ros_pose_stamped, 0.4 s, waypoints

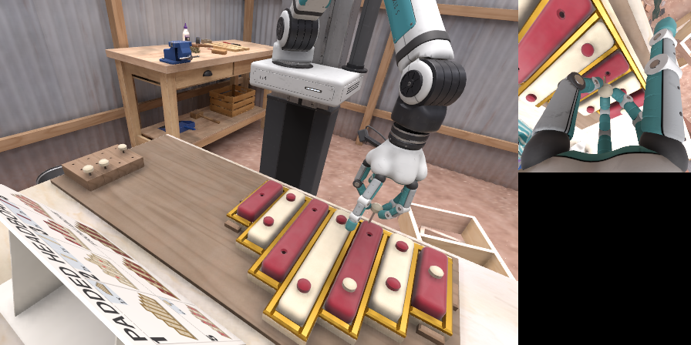R 456 426 139, 0 -1 -100, 1 100 -1, 19, tips 0 -17 146, 98 -32 141, 11 15 147, -10 14 146, -89 -29 145. Base. Camera 961 424 474, -73 -41 -54, -54 84 9
pose: {position: {x: 0.4556, y: 0.4263, z: 0.1385}, orientation: {x: 0.003, y: 1.000, z: -0.003, w: 0.000}}
gripper: {position: 0.0194}
thumb: {thumb_x: 0.0000, thumb_y: -0.0173, thumb_z: 0.1463}
index: {index_x: 0.0979, index_y: -0.0321, index_z: 0.1413}
middle: {middle_x: 0.0113, middle_y: 0.0147, middle_z: 0.1465}
ring: {ring_x: -0.0096, ring_y: 0.0143, ring_z: 0.1456}
little: {little_x: -0.0893, little_y: -0.0285, little_z: 0.1449}
base: {forward: 0.0000, left: 0.0000, turn_left: 0.000}

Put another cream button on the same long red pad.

pose: {position: {x: 0.4533, y: 0.4335, z: 0.1355}, orientation: {x: 0.003, y: 1.000, z: 0.001, w: 0.000}}
gripper: {position: 0.0048}
thumb: {thumb_x: 0.0000, thumb_y: -0.0085, thumb_z: 0.1418}
index: {index_x: 0.1003, index_y: -0.0325, index_z: 0.1400}
middle: {middle_x: 0.0057, middle_y: 0.0072, middle_z: 0.1417}
ring: {ring_x: -0.0054, ring_y: 0.0098, ring_z: 0.1426}
little: {little_x: -0.0894, little_y: -0.0285, little_z: 0.1448}
base: {forward: -0.0002, left: -0.0001, turn_left: 0.000}
